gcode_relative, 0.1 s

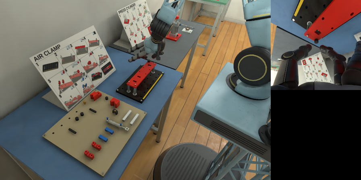R 584 -118 972, 35 -33 -88, 68 73 0, 25, tips 0 -26 176, 30 125 157, 0 23 179, -30 124 157. Camera 109 683 1547, 42 -60 -68, -79 -61 5

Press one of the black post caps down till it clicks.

G91 G1 X-0.5 Y-0.5 Z1.1 A1.5 B1.8 C0.3 S25.3
